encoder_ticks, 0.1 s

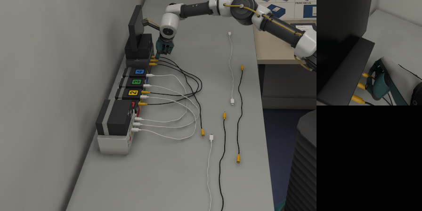R joints -33 117 42 -66 58 -85, 459 -750 887, 39 1 -92, -50 -84 -22, 0, tips 17 38 106, 19 56 109, 6 45 63, -10 43 56, -22 42 50. Torso joints 193. Base. Camera 975 690 1815, -26 -74 -62, -92 39 -8
1671,3374,2522,1297,2705,1086,0,17,38,106,19,56,109,6,45,63,-10,43,56,-22,42,50,193,0,0,2048

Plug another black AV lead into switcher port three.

1650,3382,2506,1322,2701,1076,0,22,65,83,26,28,84,6,45,63,-11,43,55,-22,42,49,193,0,0,2048
